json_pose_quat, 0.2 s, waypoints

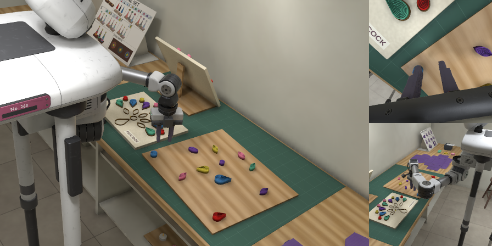R 594 43 872, 0 1 -100, 88 -48 0, 31. Base. Camera -296 -977 1843, 58 60 -55, 77 -63 11
{"arm": {"position": [0.594, 0.043, 0.872], "rotation": [0.003, -0.859, -0.512, -0.004], "gripper": 0.031}, "base": [0.000, 0.000, 0.000]}

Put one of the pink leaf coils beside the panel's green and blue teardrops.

{"arm": {"position": [0.580, -0.019, 0.871], "rotation": [0.000, -0.927, -0.375, -0.001]}}
